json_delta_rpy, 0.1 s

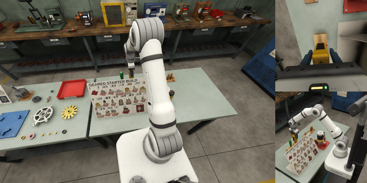R 643 13 182, 0 0 -100, -99 12 0, 59. Base. Head -15 53. Camera -5 131 782, 58 -16 -80, -26 -97 0

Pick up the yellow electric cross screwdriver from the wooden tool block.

{"arm": {"grip": 0.21}}
